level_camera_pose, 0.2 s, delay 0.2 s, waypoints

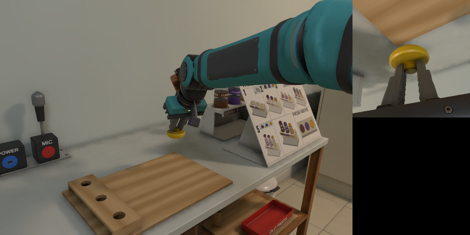R 6 285 793, -24 82 51, -90 0 -43, 17. Camera 1249, 1 31 95, 100 -2 0
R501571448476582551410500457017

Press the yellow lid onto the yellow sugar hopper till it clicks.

R519553470477582552409500459000
